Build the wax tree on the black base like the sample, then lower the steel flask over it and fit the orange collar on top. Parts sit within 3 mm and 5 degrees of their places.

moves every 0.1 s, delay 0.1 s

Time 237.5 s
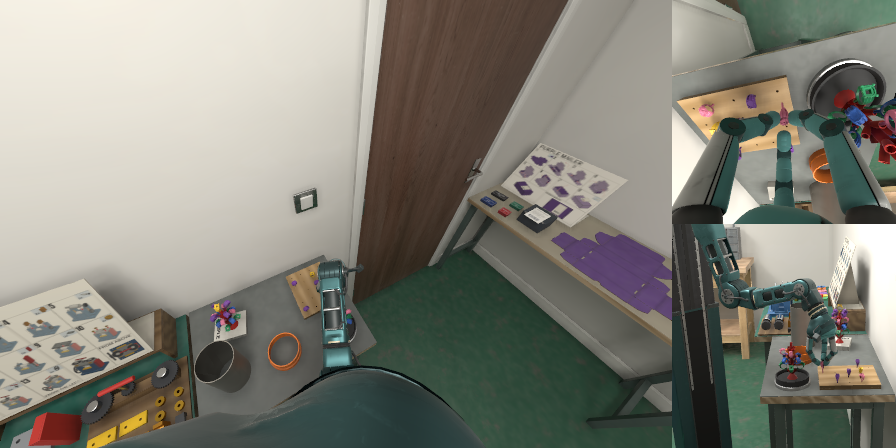C547 R498696348496600499477498403015t500486653i512507654m483510652e504648267 E520547

R487476457508493478500
R489480457508494479500
R492485459508494481500
R494490465506495483500
R496494470505495485500
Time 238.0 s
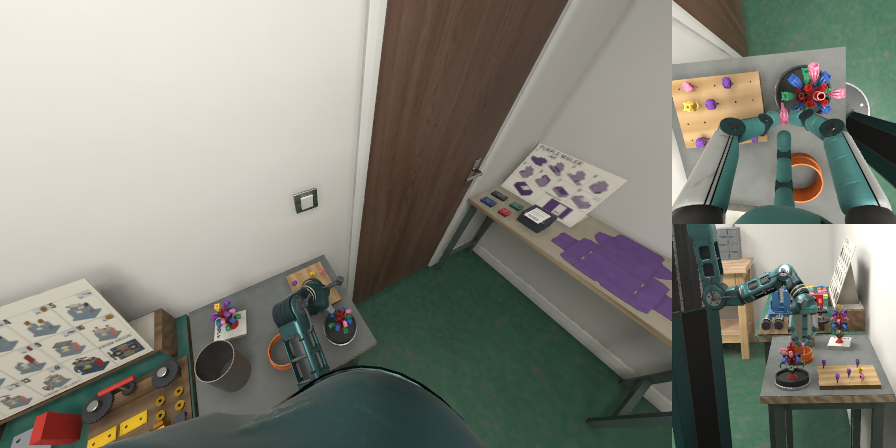C547 R494685328532594516492519402015t500486653i512507654m483510652e505651246 E520547

R497497478504496488500
R499499485503497491500
R502502493502499495500
R503505499
R503504501
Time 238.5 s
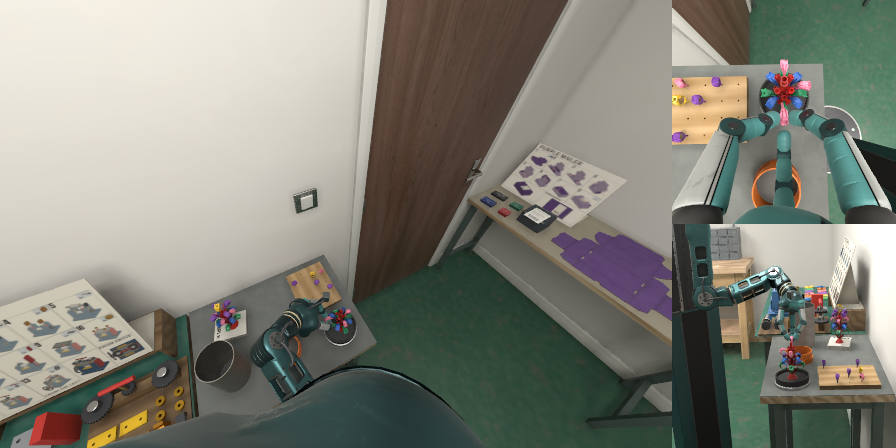C547 R493683318548584525502527404015t500486653i512507654m483510652e510651239 E520547

hold
hold
hold
hold
R501503503497502498500
R502506505494505496500
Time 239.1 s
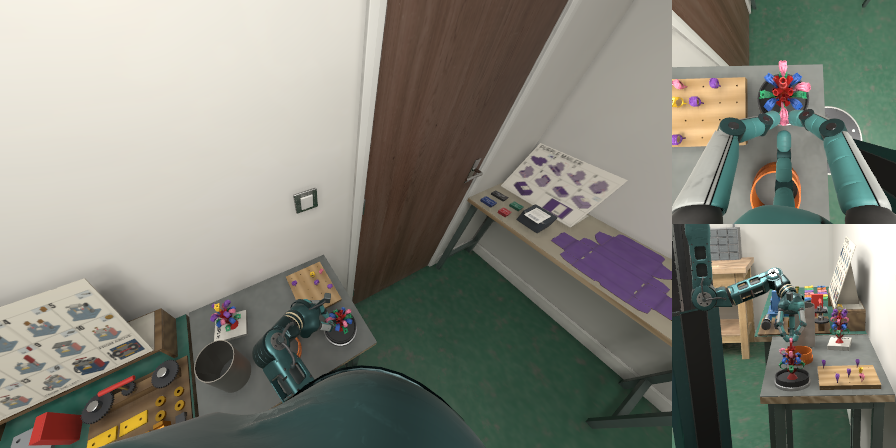C547 R494685319549584523501526403015t500486653i512507654m483510652e509651240 E520547

R503507505495504497500
R503506503
R504505501
R504504501
R502502501500500500500
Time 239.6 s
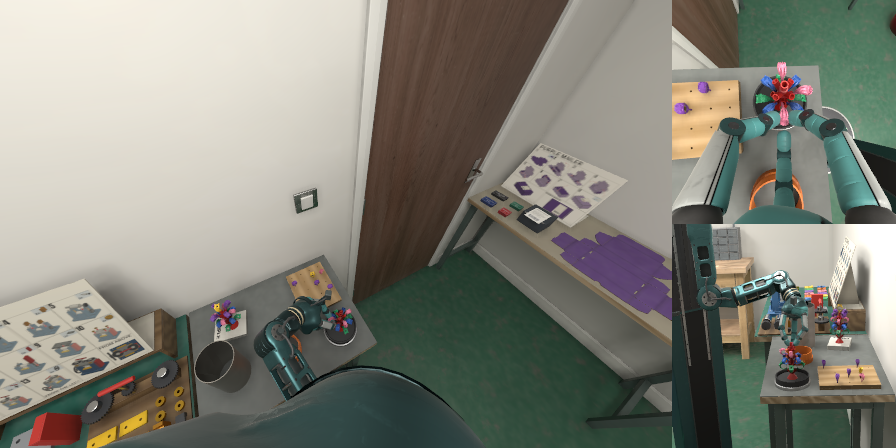C547 R496687320552584518499521402015t500486653i512507654m483510652e507651242 E520547

hold
hold
hold
R501502500
R503504501
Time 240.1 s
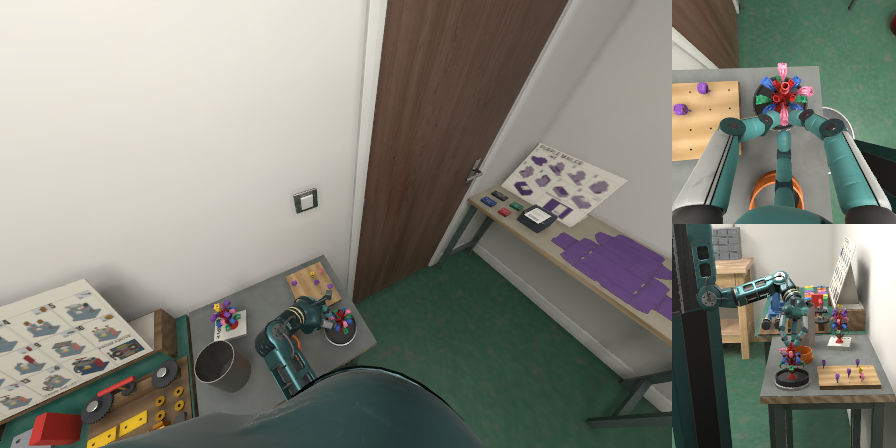C547 R496688320552584517499521402015t500486653i512507654m483510652e507651242 E520547

R504505501
R503504501
R502502501
hold
hold
